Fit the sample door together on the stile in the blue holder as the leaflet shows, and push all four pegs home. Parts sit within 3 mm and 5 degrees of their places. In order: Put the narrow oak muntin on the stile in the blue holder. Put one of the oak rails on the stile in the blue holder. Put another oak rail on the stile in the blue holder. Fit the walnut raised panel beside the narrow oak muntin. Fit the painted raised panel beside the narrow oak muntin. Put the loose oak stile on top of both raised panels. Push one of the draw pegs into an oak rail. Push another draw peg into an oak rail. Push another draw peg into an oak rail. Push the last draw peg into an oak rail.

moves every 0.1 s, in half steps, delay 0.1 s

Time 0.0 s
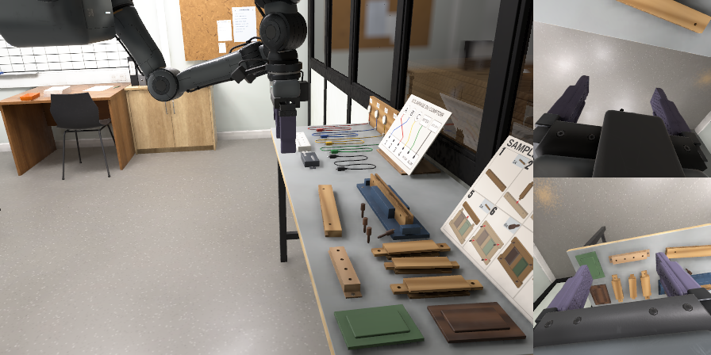C522 R510565457500600500494500600094e459467413 L510580559500600500506500400094e425550575

hold
B500499503
B499498510
B497495519
B496493529
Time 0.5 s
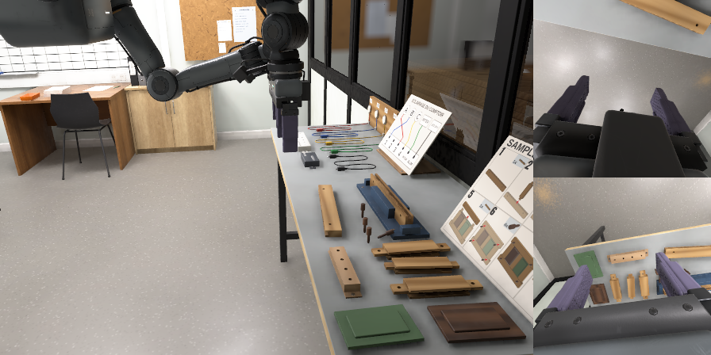C522 R511565460500600500491500600094e462467414 L509580562500600500509500400094e423550575

B495490538
B494488546
B493486554
B493485561
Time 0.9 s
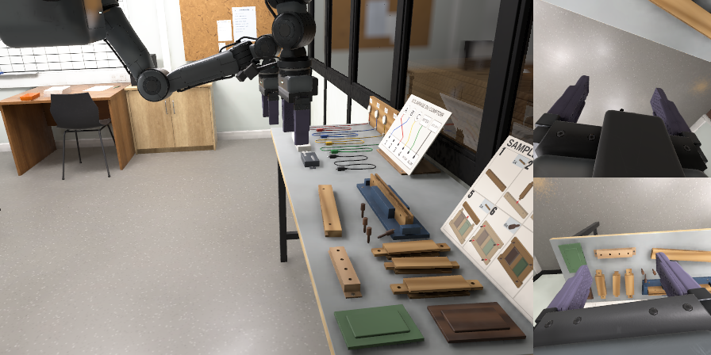C522 R516565471500600500479500598094e470467419 L502580572500600500520500402094e416550575

B492483567
B492482571
B491481574
B491480577
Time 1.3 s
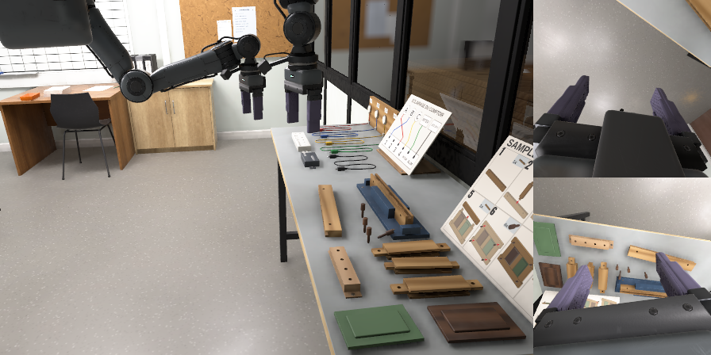C522 R522565493500600500459500591094e487467432 L486580589500600500541500409094e403550574

B491480579
B491480579
B491480577
B491481575
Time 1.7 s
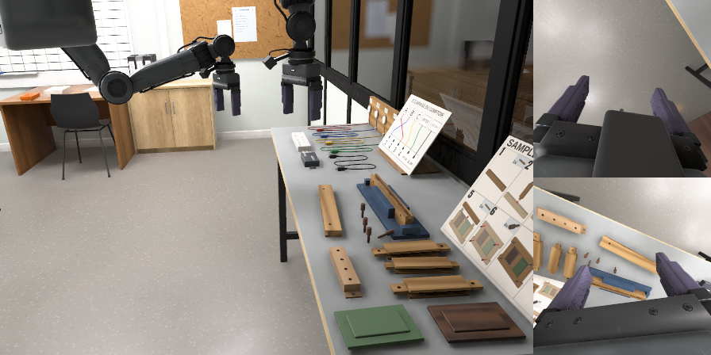C522 R522565523500600500436500577094e507467457 L462580606500600500564500423094e384550568

B492482571
B492483567
B493484562
B493486555
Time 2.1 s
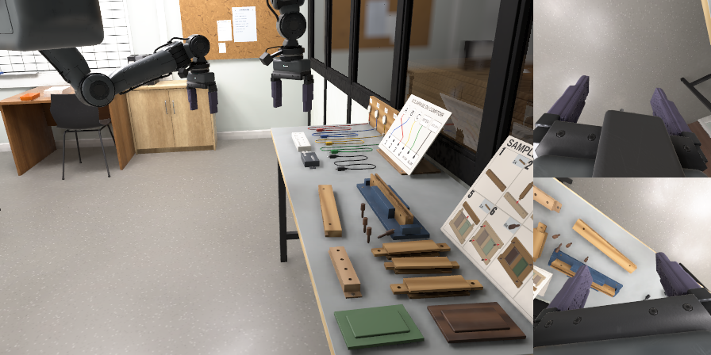C522 R516565545500600500421500562094e516467478 L440580613500600500579500438094e372550560

B494488547
B495490539
B496493530
B497495521
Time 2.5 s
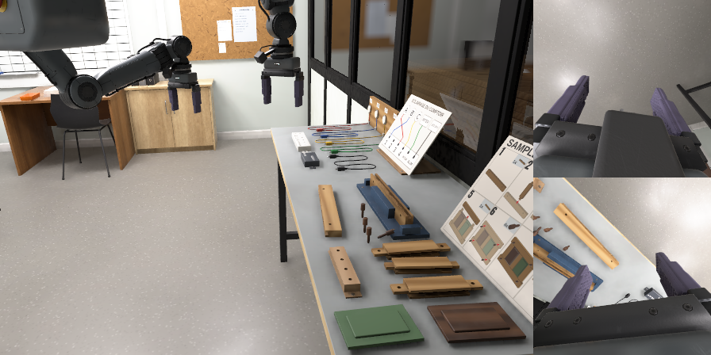C522 R511565557500600500414500552094e519467490 L427580615500600500586500448094e366550554

B499497511
hold
hold
hold
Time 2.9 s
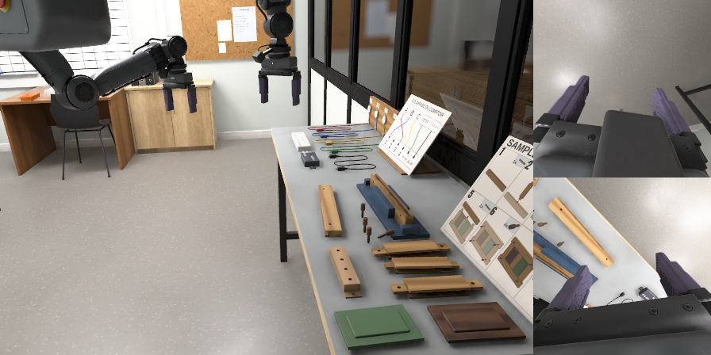C522 R510565559500600500413500550094e519467492 L425580616500600500587500450094e365550553

hold
hold
R527498468501522492474
R555494433501544485460
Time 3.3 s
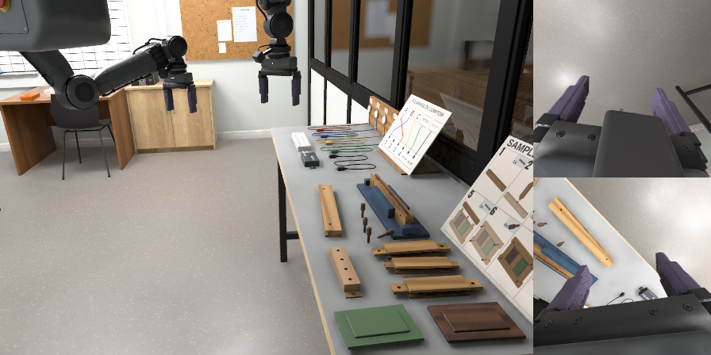C522 R513565557503600500417502556094e520467490 L425580616500600500587500450094e365550553

R567492414503548486460
R570494413503542486460e515498410
R570496411502536488460
R569494409504532489472
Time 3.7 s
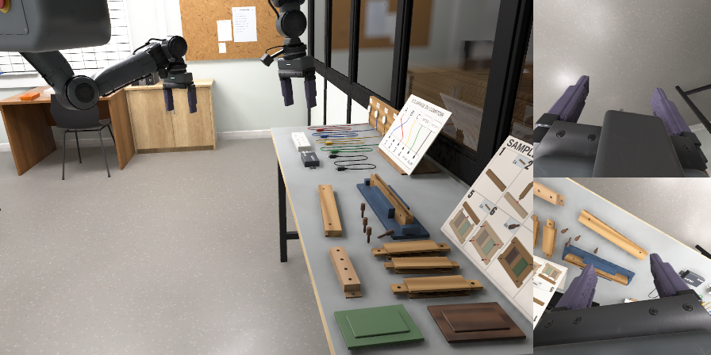C522 R528563537513599500440508580064e524467470 L425580616500600500587500450094e365550553

R570494407504530489500
R571496409504528491500
R570496411504528491500
R570498411505528491500
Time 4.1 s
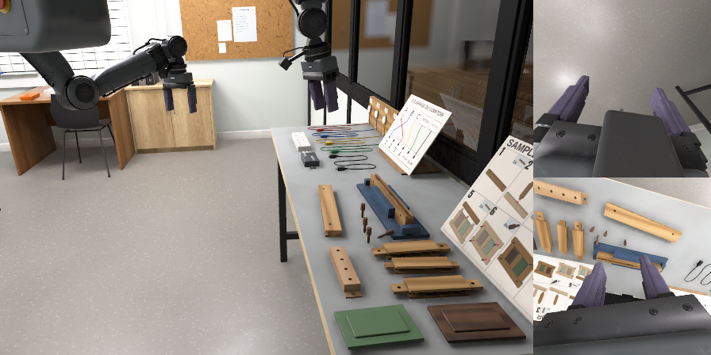C522 R544562517520598500460508591050e522472448 L425580616500600500587500450094e365550553

R571498409505526491500
R571498409506526490500
R568500411506526490500
R569502409506528490500
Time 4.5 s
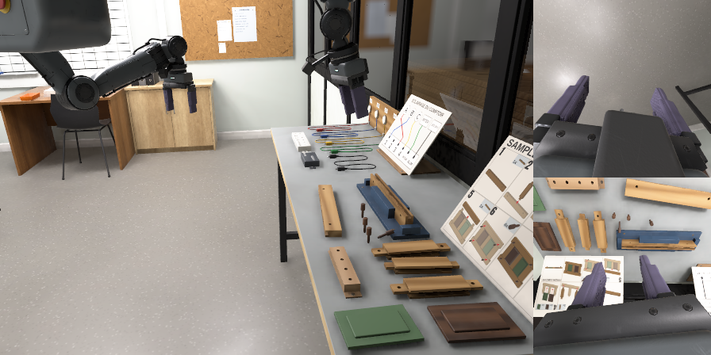C522 R559562496527596500480506598050e517478430 L425580616500600500587500450094e365550553

R570502411508528490500
R570506411508526490500
R570510411505520491500e471520457
R566516412504514495500e476522467
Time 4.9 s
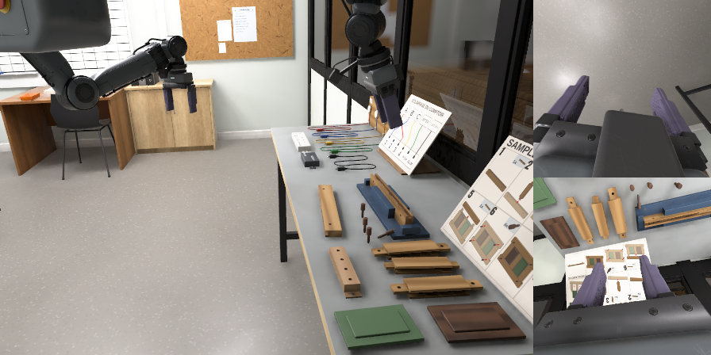C522 R575563476533594499500501600050e510482419 L425580616500600500587500450094e365550553

R557526423
R547536439501502498500
R532536461
R516528480
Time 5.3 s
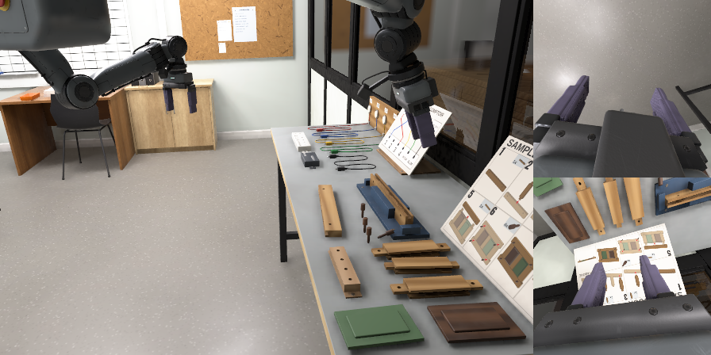C522 R585570462534594499503500600050e508483417 L425580616500600500587500450094e365550553

R505516493
hold
hold
hold
R501502503 L500502500
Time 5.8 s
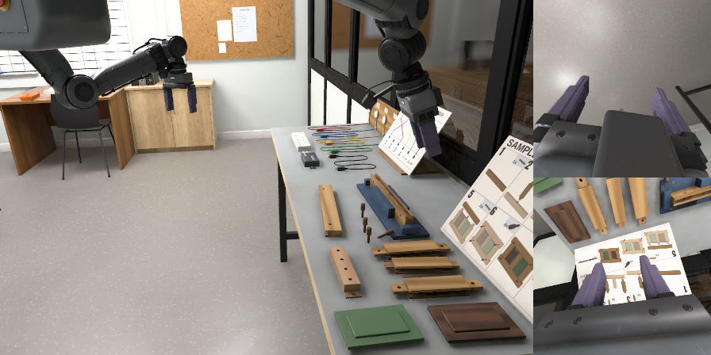C522 R586572461534594499503500600050e508483417 L425580616500600500587500450094e365550553

R502508501e500510500 L500508500e500512500
R500518500e499522497 L500518500e502522501
R498528499e499530497 L500528500e502530501
R500534500e500536500 L500536500e500536500
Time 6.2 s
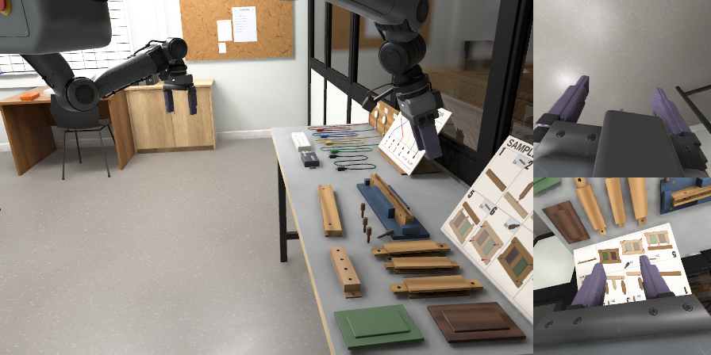C522 R586575461534594499503500600050e509487417 L425583616500600500587500450094e365554553

R500544500e500540500 L500544500e498542499
R500552500e501542503 L500550500e498544499
R500552500e501542503 L500552500e498544499
R500544500e500542500 L500546500e498542499
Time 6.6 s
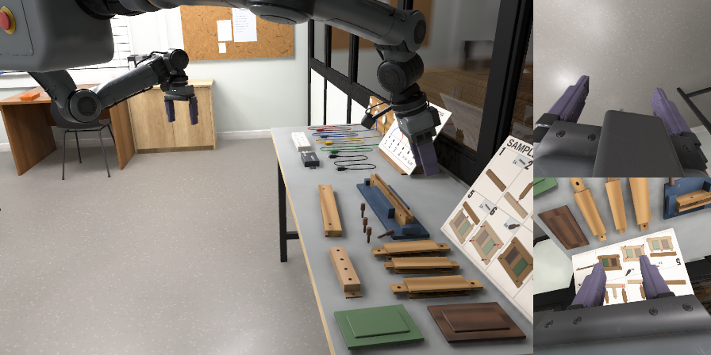C522 R586586461534594499503500600050e509496417 L425594616500600500587500450094e365563553

R500540500e498540499 L500540500e500540500
R500540500e500540500 L500540500e500540500
R500540500e500540500 L500542500e500540500
R500538500e498540499 L500540500e500540500
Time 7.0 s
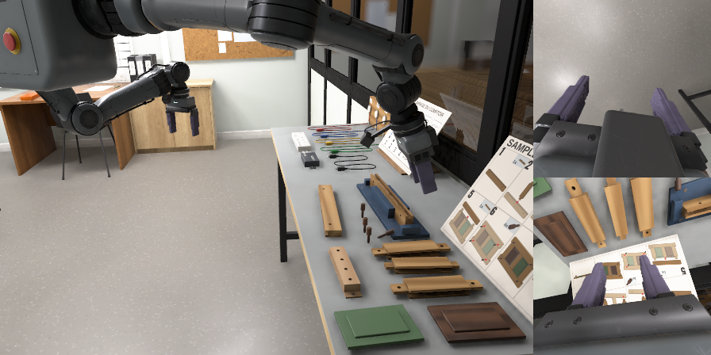C522 R586595461534594499503500600050e509505417 L425603616500600500587500450094e365572553

R500540500e500540500 L500540500e500540500
R500540500e500540500 L500538500e500540500
R500538500e498540499 L500536500e500540500
R500538500e498540499 L500538500e500540500
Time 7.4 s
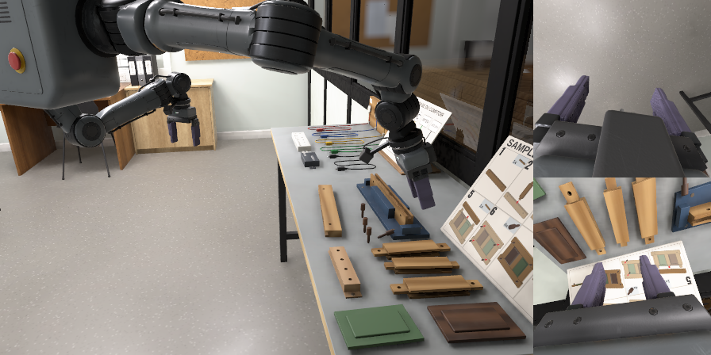C522 R586604461534594499503500600050e509514417 L425612616500600500587500450094e365581553

R500538500e498540499 L500538500e500540500
R500540500e500540500 L500540500e501540498
R500540500e500540500 L500542500e501540498
R500540500e500540500 L500540500e500540500
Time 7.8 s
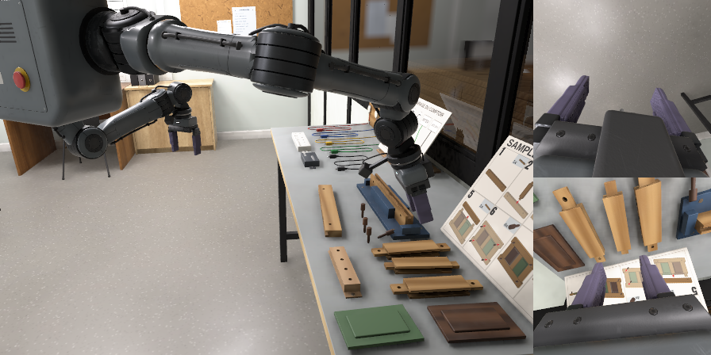C522 R586613461534594499503500600050e509523417 L425621616500600500587500450094e365590553

R500540500e500540500 L500538500e500540500
R500540500e500540500 L500540500e500540500
R500540500e500540500 L500540500e500540500
R500540500e500540500 L500540500e500540500
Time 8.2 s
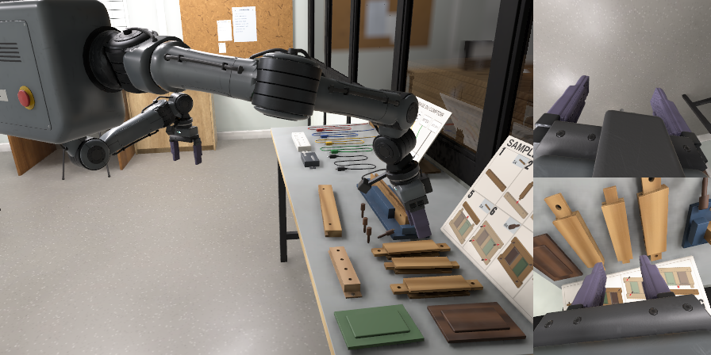C522 R586622461534594499503500600050e509532417 L425630616500600500587500450094e365599553

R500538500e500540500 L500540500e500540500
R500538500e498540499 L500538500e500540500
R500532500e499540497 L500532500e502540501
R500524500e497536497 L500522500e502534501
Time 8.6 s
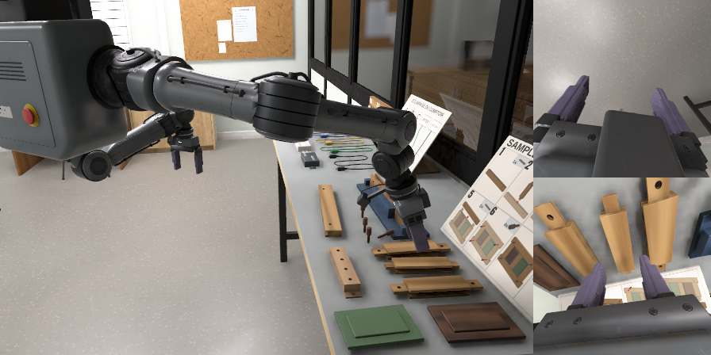C522 R586630461534594499503500600050e509541417 L425638616500600500587500450094e365608553

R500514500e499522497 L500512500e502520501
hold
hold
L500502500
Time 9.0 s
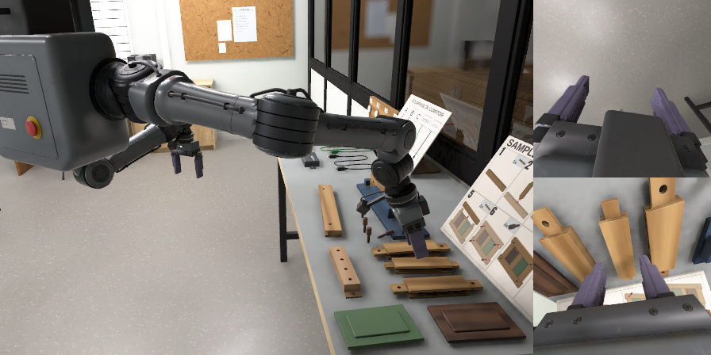C522 R586633461534594499503500600050e508544417 L425640616500600500587500450094e365611553

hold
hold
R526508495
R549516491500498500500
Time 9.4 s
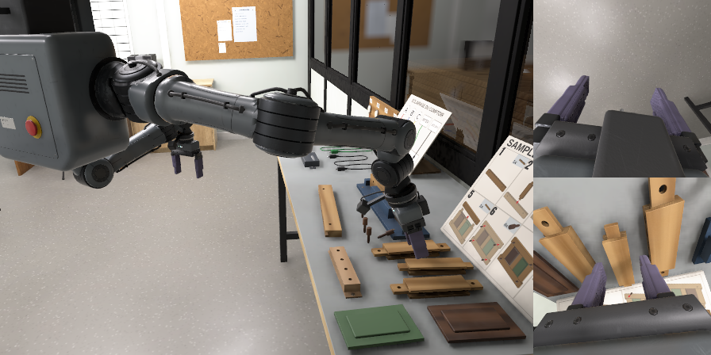C522 R586633461534594499503500600050e510543418 L425641616500600500587500450094e365611553

R539516493
R516514498
R503510497
hold
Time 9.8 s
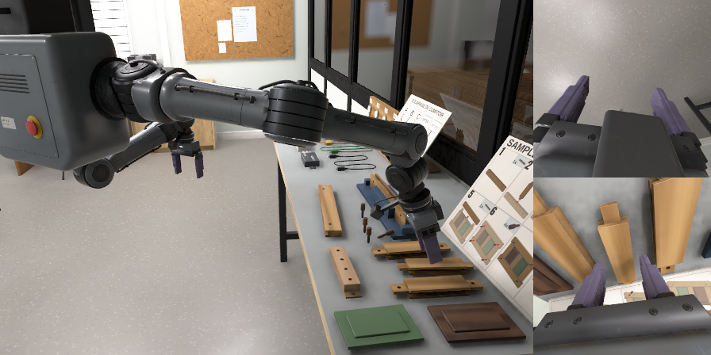C522 R593636460534594499502500600050e513542423 L425641616500600500587500450094e365611553

hold
hold
R499514502
R499526504
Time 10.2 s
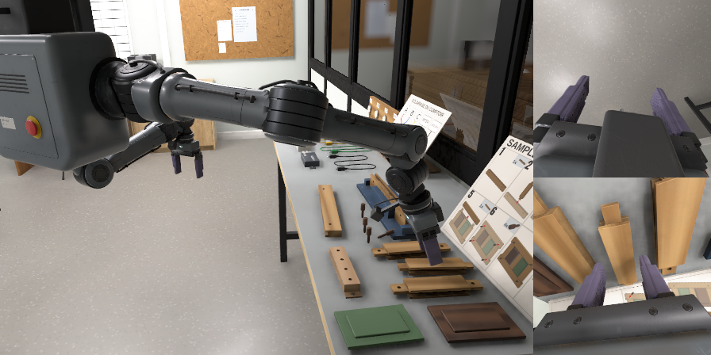C522 R593637460534594499502500600050e513542423 L425641616500600500587500450094e365611553

R499530502
R500528500
R500520500
R500514500
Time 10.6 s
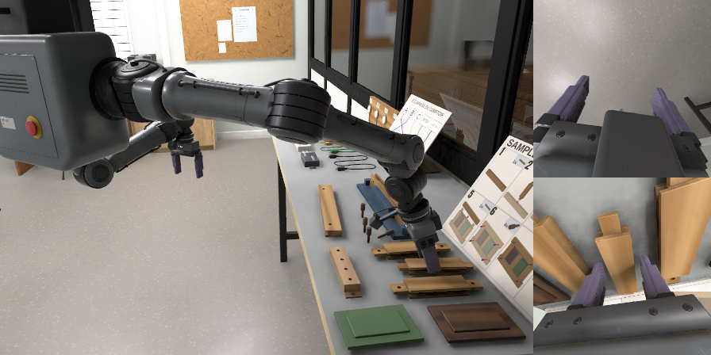C522 R593643460534594499502500600050e514541426 L425641616500600500587500450094e365611553

R500506500
R500502500
R500500500500502500479
hold
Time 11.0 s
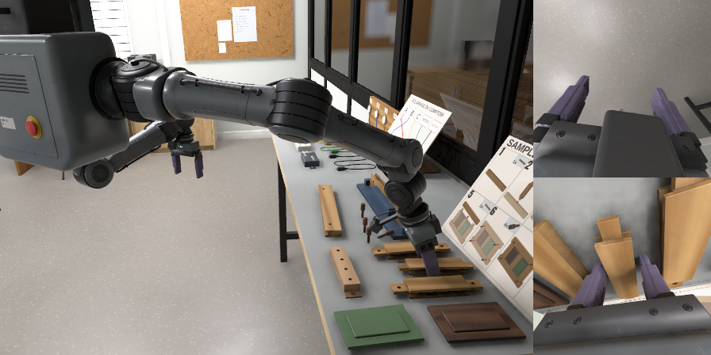C522 R593644460534594499502500600050e515541427 L425641616500600500587500450094e365611553

hold
hold
hold
hold
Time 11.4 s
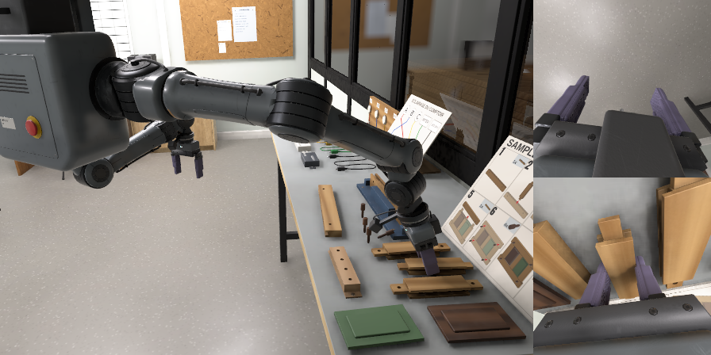C522 R593644460534594499503500600037e515541427 L425641616500600500587500450094e365611553

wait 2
R499472504499494497500
R499444508495488496500
R501440513490474492500
R504448523485460490500
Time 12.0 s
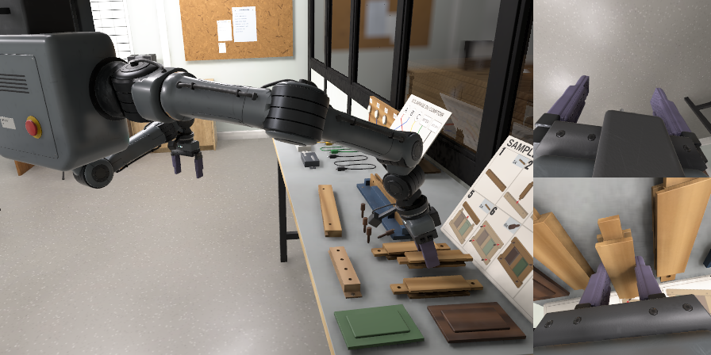C522 R593636462537593499496503600037e512542422 L425641616500600500587500450094e365611553

R502456533478448485500
R501462541472442483500
R501466548470442482500
R502466552470442482500
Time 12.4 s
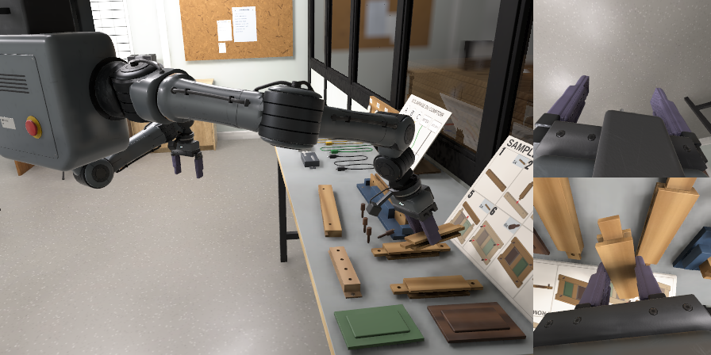C522 R593627469547588500458523588037e511541420 L425641616500600500587500450094e365611553

R499464558469444482500
R499464564467444481500
R499464570464446482500
R500464573462448481500
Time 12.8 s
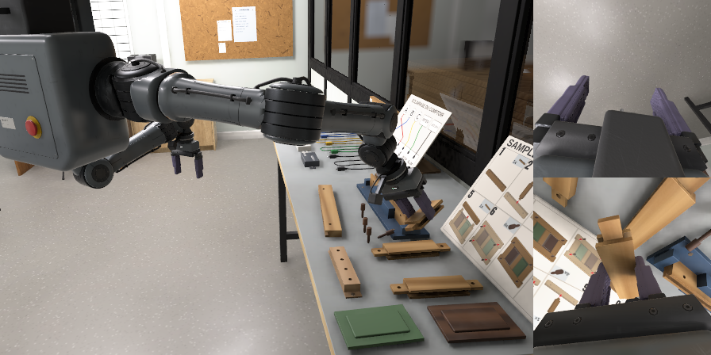C522 R593619483559581502431549554037e513540423 L425641616500600500587500450094e365611553

R499466575460448481500
R497468574458450480500
R499468577457452479500
R499468577454454480500
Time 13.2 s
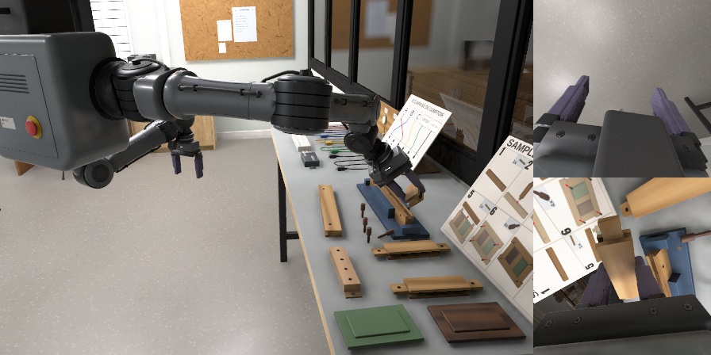C522 R593611499569572503428569506037e517538432 L425641616500600500587500450094e365611553

R499470577454456480500
R497474574452456480500
R498476572450458479500e517484562
R499478570450460479500
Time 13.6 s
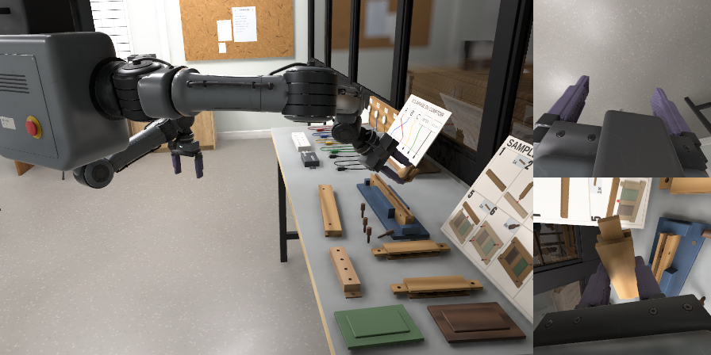C522 R593605516578562503445572456037e522535445 L425641616500600500587500450094e365611553

R500480566448462480500
R498486561446464479500
R498488557446466479500
R497492552444468479500
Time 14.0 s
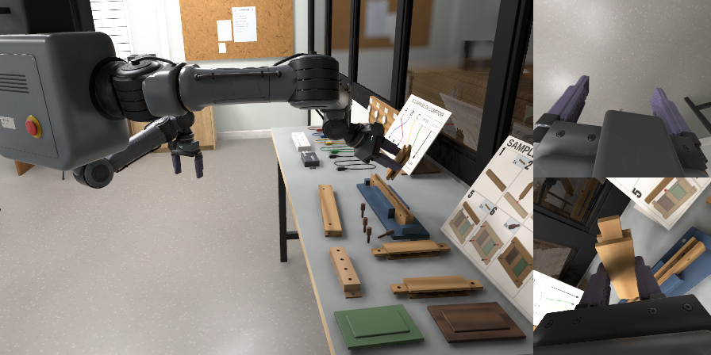C522 R593601531586550504474552418037e524533459 L425641616500600500587500450094e365611553

R498496544444470479500
R498502538446472479500e499498547
R499514530453478482500e501514537
R500524523463484486500e497520531
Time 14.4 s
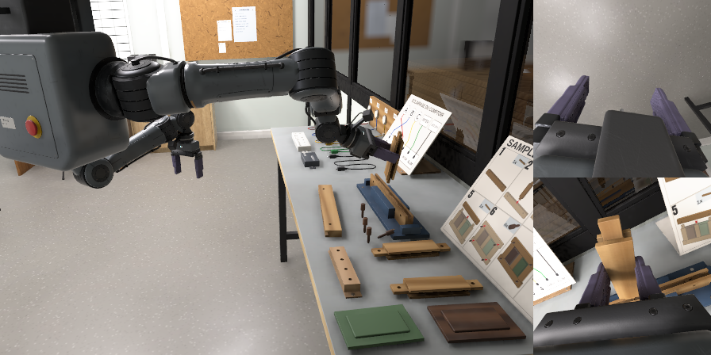C522 R592601540592538505500515401037e524533470 L425641616500600500587500450094e365611553

R499524513478490491500e498510523
R500518506
R500510500
R501504498500500500500
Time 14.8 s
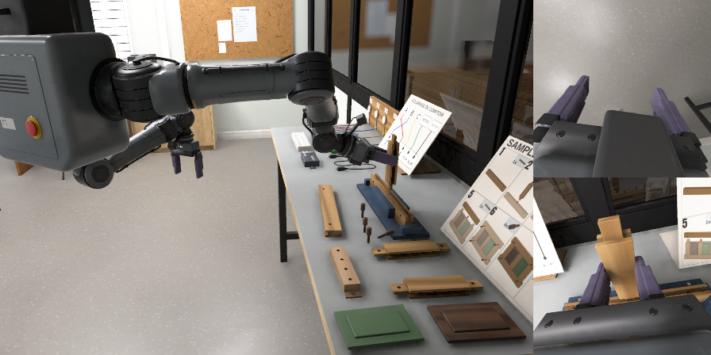C522 R592606543594534506506501400037e524535474 L425641616500600500587500450094e365611553

hold
hold
R499500502
R497504501498500499500
R498508499
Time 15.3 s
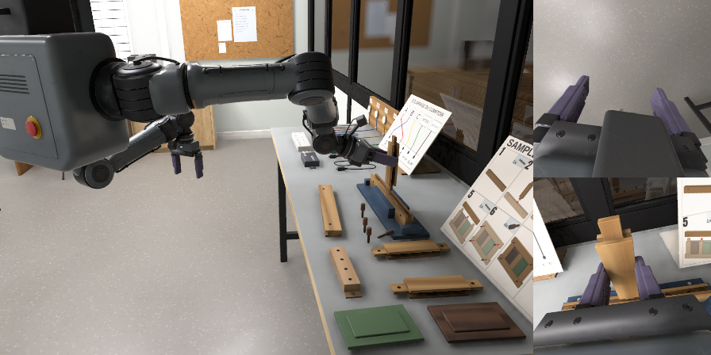C522 R592606543594534506506500400037e524535474 L425641616500600500587500450094e365611553

R500510500
R500510500
R500510500
R500510500
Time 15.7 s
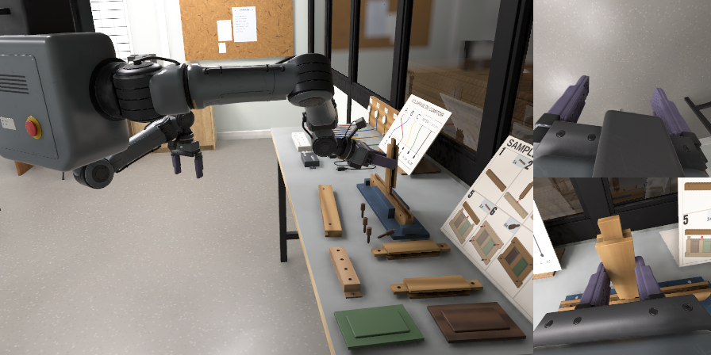C522 R592609543594534505506500400037e524536475 L425641616500600500587500450094e365611553

R500510500
R500510500
R500510500
R500510500
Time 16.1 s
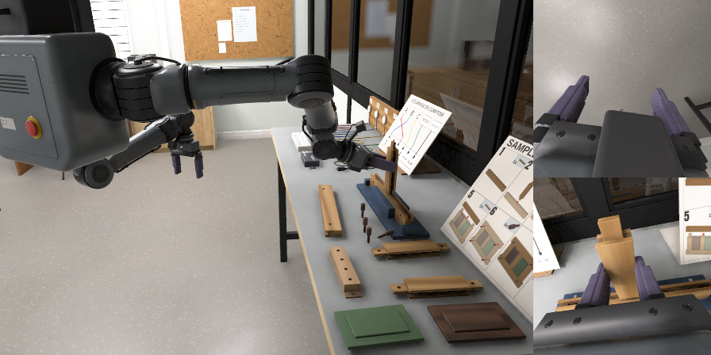C522 R592611543594534505506500400037e523537476 L425641616500600500587500450094e365611553

R500510500
R500510500
hold
hold
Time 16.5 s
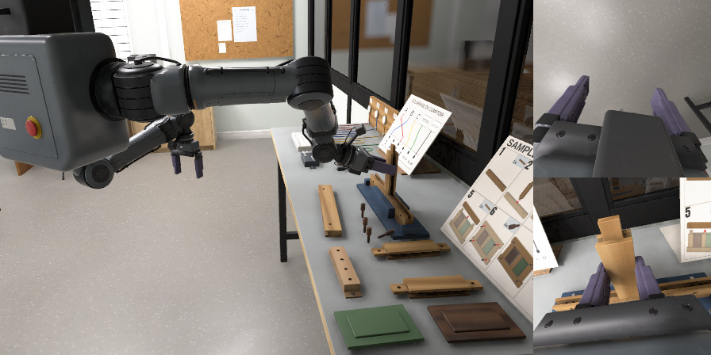C522 R592613543594534505506500400037e523538477 L425641616500600500587500450094e365611553

R500502500500500500512
hold
hold
hold
hold
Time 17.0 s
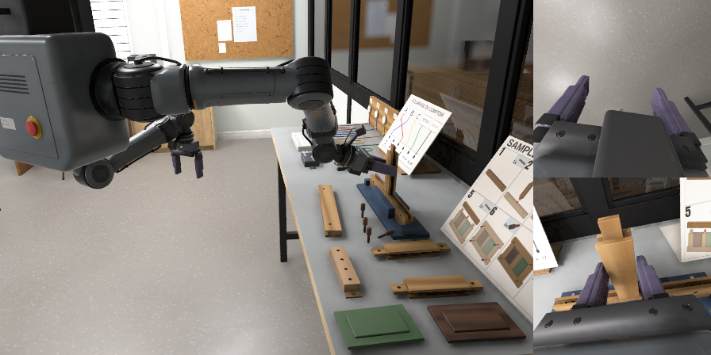C522 R592613543594534505506500400049e523538477 L425641616500600500587500450094e365611553

hold
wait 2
R474490496499500502500
R447482486498500506504
R445486466499500515500
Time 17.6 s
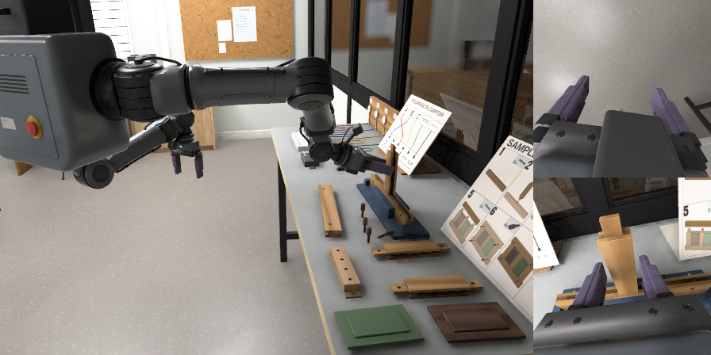C522 R586611541593536505506499400049e524538474 L425641616500600500587500450094e365611553

R458494443499502525508
R475500413499502536500
R489508393499502542500
R502514383497500542500
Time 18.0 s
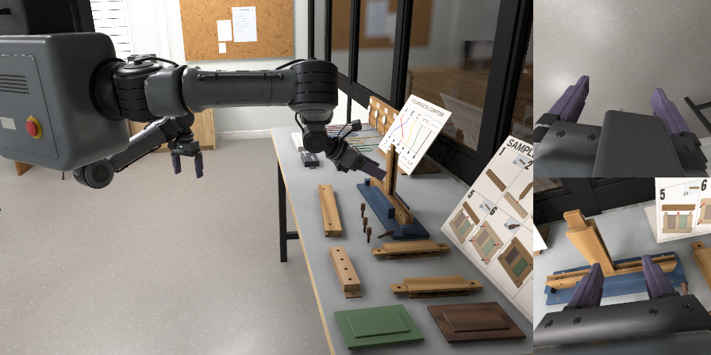C522 R580611524581558504505500400057e523536452 L425641616500600500587500450094e365611553

R508518383498500538500
R511520387499500536500
R513520387498500533500
R516520384499500532500
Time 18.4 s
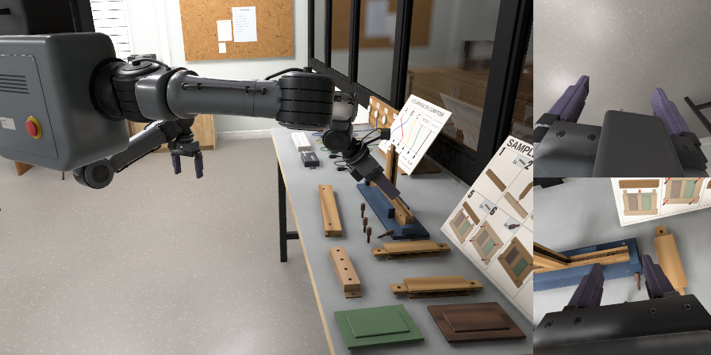C522 R582616498562578503505500400057e516539428 L425641616500600500587500450094e365611553

R518520387499500530500
R518522387497502529500
R517524389497502531500e479512471
R519528389498500533500e489512485
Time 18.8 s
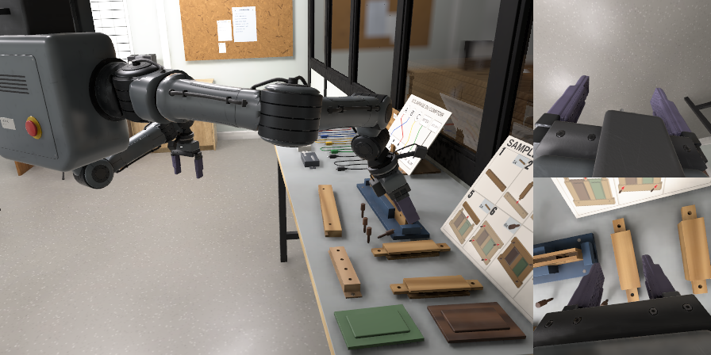C522 R586620473543590502505500400057e509541417 L425641616500600500587500450094e365611553

R518530391500500534500
R516536397496502537500
R515540405496502539500
R512544423497502535500
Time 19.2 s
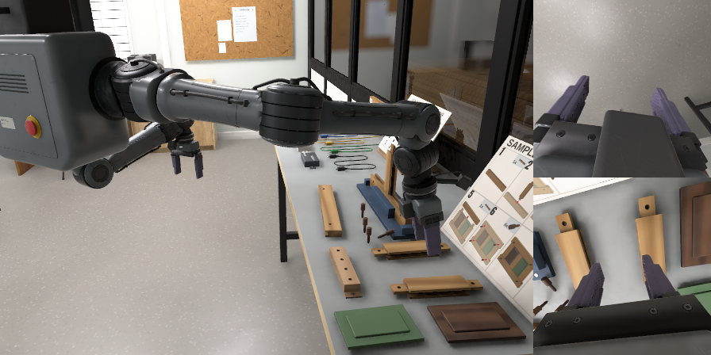C522 R589629450515599501504500400057e513540424 L425641616500600500587500450094e365611553

R508548439497502529500
R506540462497500518500
R504526484499500508500
R500514494
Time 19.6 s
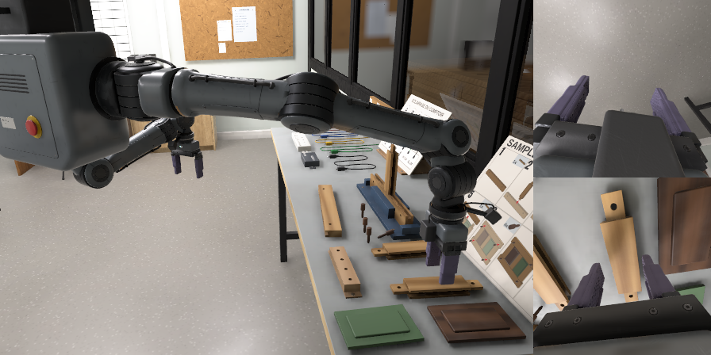C522 R590637441499600500504500400057e520541441 L425641616500600500587500450094e365611553

hold
hold
hold
R501512503
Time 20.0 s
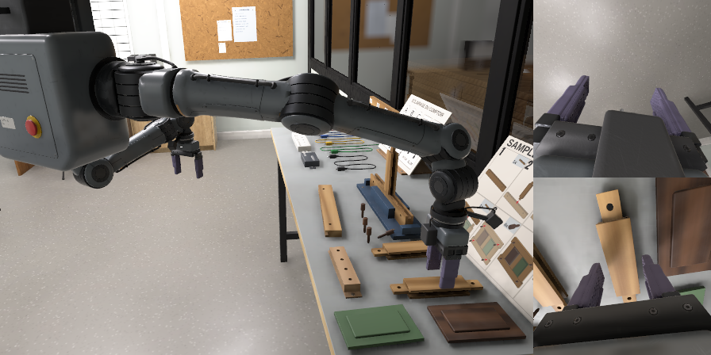C522 R590638441500600499504499400057e520541441 L425641616500600500587500450094e365611553

R503526503501500498500
R501530503
R500528500
R501522498
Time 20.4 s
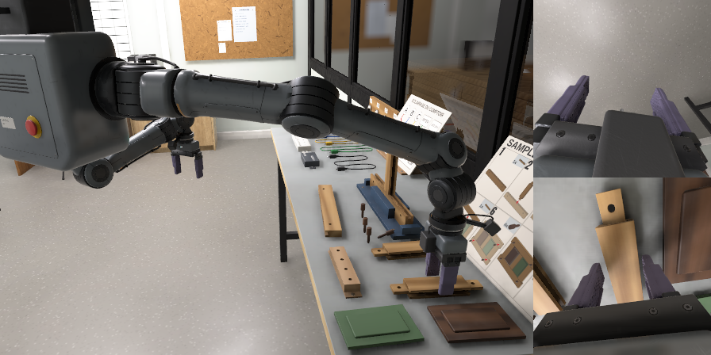C522 R591644441500600500504500400057e521544442 L425641616500600500587500450094e365611553

R500514500
hold
R500502500
R500500500500500500479
